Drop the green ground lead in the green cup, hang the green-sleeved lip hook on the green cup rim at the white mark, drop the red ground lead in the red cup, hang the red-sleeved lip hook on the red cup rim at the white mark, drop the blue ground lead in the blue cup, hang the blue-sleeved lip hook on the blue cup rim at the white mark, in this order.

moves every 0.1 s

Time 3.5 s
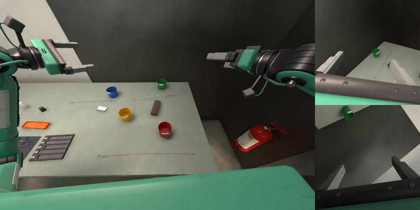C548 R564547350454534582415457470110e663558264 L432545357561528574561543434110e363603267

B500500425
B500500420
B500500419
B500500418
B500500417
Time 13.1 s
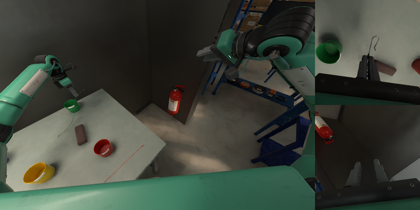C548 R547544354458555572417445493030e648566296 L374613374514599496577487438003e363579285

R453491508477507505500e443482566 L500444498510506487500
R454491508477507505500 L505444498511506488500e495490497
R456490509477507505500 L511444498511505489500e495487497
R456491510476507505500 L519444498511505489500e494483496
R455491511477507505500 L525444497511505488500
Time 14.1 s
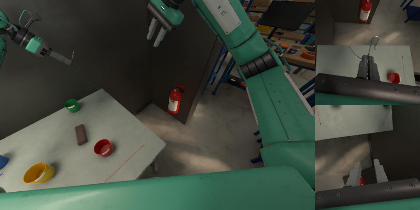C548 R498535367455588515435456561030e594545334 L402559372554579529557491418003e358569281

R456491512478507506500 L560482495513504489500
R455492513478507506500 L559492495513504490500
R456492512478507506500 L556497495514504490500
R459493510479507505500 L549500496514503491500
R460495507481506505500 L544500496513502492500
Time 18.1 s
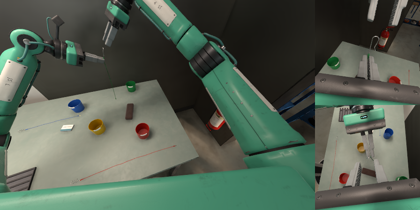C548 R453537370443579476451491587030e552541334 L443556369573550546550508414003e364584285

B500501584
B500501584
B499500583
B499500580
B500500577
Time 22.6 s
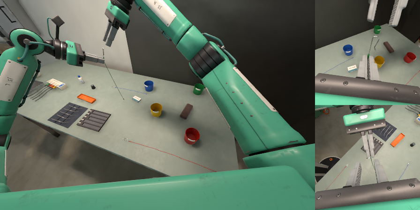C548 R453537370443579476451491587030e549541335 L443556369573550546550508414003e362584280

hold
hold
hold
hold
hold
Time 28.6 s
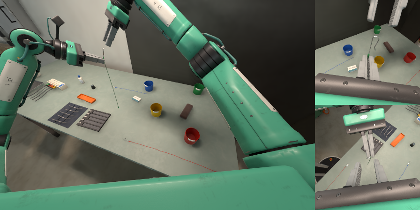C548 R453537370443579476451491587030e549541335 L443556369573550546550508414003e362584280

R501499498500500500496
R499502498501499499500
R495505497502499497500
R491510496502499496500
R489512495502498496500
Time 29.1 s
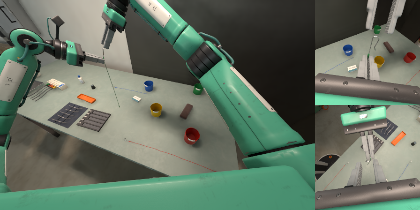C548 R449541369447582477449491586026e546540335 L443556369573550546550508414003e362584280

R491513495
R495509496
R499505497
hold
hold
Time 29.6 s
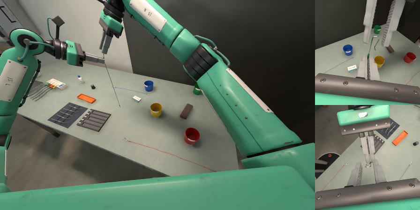C548 R447545368448582477448491585026e543542334 L443556369573550546550508414003e362584280

R501498498500500500496
hold
R502499499501500500496
R502499499
R502499498500500500496
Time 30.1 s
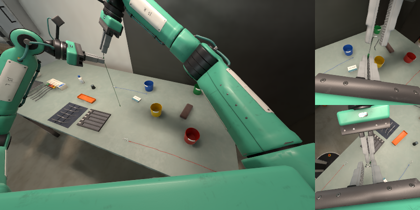C548 R447544368448583478448491585014e544542334 L443556369573550546550508414003e362584280

hold
R501499498500500500496
hold
R502499499500500500497
R502499499500500500497
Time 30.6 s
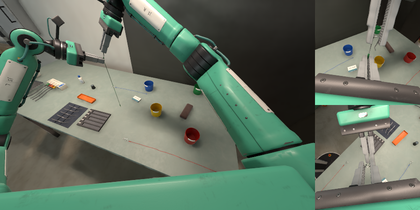C548 R447544368449583477448491585013e543541334 L443556369573550546550508414003e362584280

R502499498500500500497
R502499498500500500497
R502499498500500500497
R502499498500500500497
R502499498500500500497
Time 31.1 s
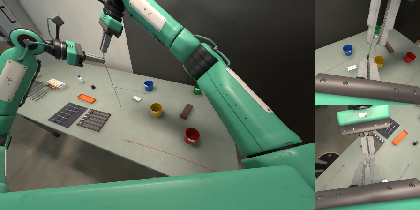C548 R447544368449583477448491585013e544541334 L443556369573550546549508413003e362584280

R502499498500500500506
hold
hold
L501499499500500500513
hold
R501499499
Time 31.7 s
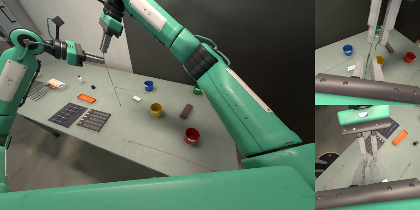C548 R447544368449583477448491585013e544541334 L443556369573550546549508413016e362584280

hold
L500497497
L496495495
R503499499 L490491491500499500500
R506499500 L484488487499498500500
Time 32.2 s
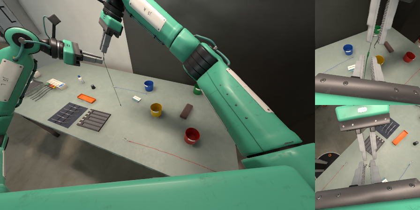C548 R447544368449583477448491585013e543541334 L441554367573550547550507414016e361583278

R510499501500501500500 L483490485497496499506
R516498503501503499500 L486497485493492498500
R522498507502505498500 L492506488489488497500
R528498509502507497500 L499513491487484496500
R534499511502509496500 L503519494485482496500
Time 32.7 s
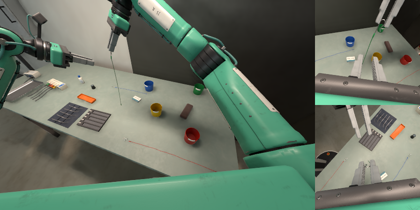C548 R455544371450585483454491588013e552542336 L434555361567554551565493424022e355580270

R539498514503511495500 L505521495484482496500
R546498517503512495500 L505521495484481496500
R551498518503513495500 L505521494484481495500
R558498521504513495500 L505521494484481495500
R563498523504513495500e541502498 L505521494484481495500
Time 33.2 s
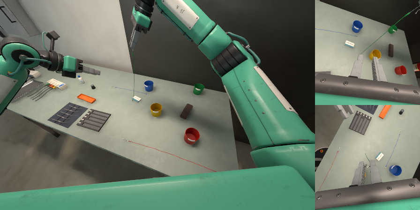C548 R480544381455590499474488596013e571541337 L436567359553565555584468456022e354579268

R567499525504513496500 L505520495484481496500
R568499526504514496500 L505520495484481496500
R568499526504514496500 L506521495484481495500
R567498525505513497500 L505521495484481495500
R567499525505513497500 L504521496484481496500
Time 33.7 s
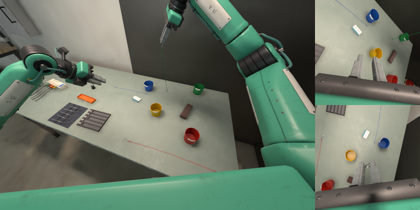C548 R515544395463592516498482598013e594541333 L438579357541576550588453499022e356580272

R568499526505514497500 L505520496484482496500
R568500527505514498500 L505520496484482495500
R568499526505513498500 L505521496484481495500
R567499525506513498500 L505521496484481496500
R566499525506514499500 L504520496484481496500
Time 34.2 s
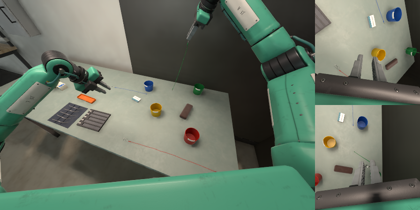C548 R550544410473591532521473594013e611542327 L440590355532587538577453543022e360583277

R563500524506514499500 L504520497484481495500
R559499523507513500500 L504521497484481495500
R552499520507512500500 L503522497483481495500
R546500517506512500500 L503521497484482496500
R539500514506511500500 L503520497484482496500
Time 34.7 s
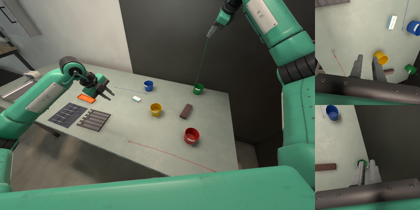C548 R580544422482586547542463583013e621543321 L441602354529593521552466578022e364587282

R533499512505508500500 L503520497484481495500
R527499510503506500500 L503521497484481495500
R521499507502504500500 L502522498484481496500
R514499505 L502520498485482496500
R509499502 L502517498487484496500
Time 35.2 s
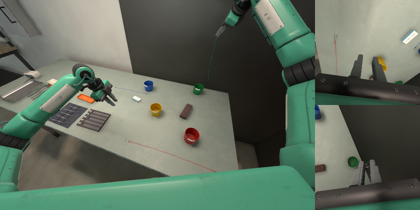C548 R594545427487584553550459576013e624543319 L443613353533594504518489598022e368593284

R504498500 L501514498490488497500
L500509498494492498500
L500504498497496499500
R500499498 L500501499
hold
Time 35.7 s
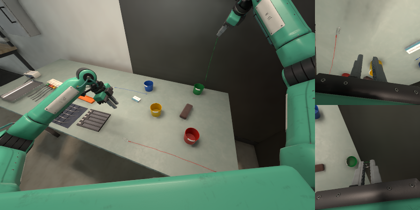C548 R595544428487584553550459576013e624543320 L444618353536593498505500600022e369595284

L500499499500500500500
hold
hold
hold
R498499498 L499499499
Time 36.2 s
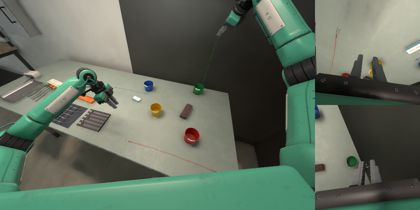C548 R595544428487584553550459576013e624543319 L444618353536593498505500600022e369595284

R497499498 L498499499
hold
hold
hold
hold
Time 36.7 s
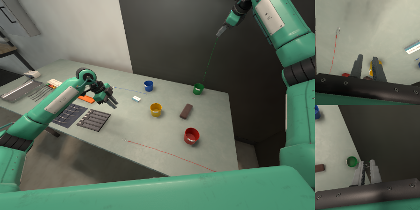C548 R594545428487584553550459576013e623543320 L443618353536593498505500600022e369595283

hold
hold
hold
hold
hold
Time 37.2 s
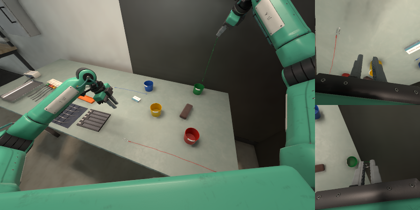C548 R594545428487584553550459576013e623543320 L443618353536593498505500600022e369595283

hold
hold
hold
hold
hold
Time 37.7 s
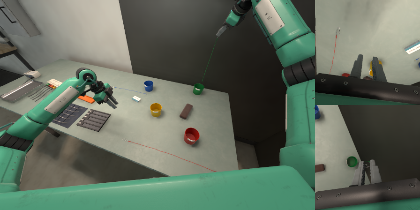C548 R594545428487584553550459576013e623543320 L443618353536593498505500600022e369595283

hold
hold
hold
hold
hold
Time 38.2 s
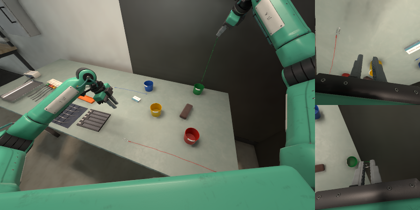C548 R594545428487584553550459576013e623543320 L443618353536593498505500600022e369595283

hold
hold
hold
hold
hold
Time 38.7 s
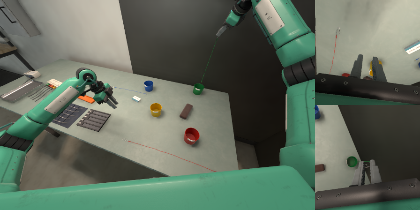C548 R594545428487584553550459576013e623543320 L443618353536593498505500600022e369595283

R499503499
R499510499
R500520499499500500500
R501529499
R500536499498500501500
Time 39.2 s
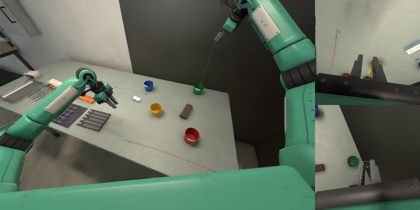C548 R594553428487584553550460577013e625547319 L443618353536593498505500600022e369595283

R499538497497500501500
R498538496497500501500
R498536495497500501500
R498536495496500502500
R498538497495500502500
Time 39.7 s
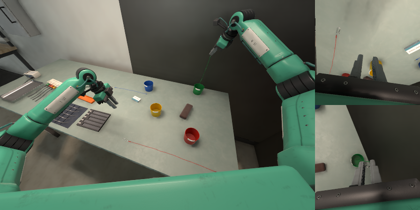C548 R594573427485587547551465579013e628557317 L443618353536593498505500600022e369595283

R499543499494500502500
R499547500493500502500
R500549501492500502500
R500549502492500502500
R501549501492501502500
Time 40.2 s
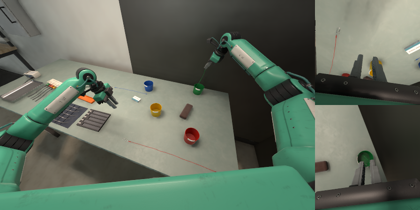C548 R593599428482592535552478583013e624566319 L443618353535593498505500600022e369595283

R500547500493501502500
R499544498495500501500
R498540496497500501500
R498533494
R497526493
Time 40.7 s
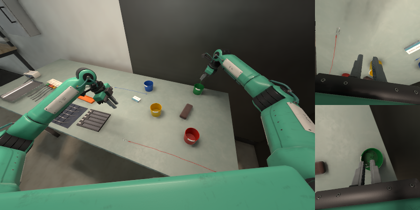C548 R593622427480594528553487584013e621575320 L443618353535593498505500600022e369595283

R498517494500500500500
R498510496
R499503498
hold
hold
hold
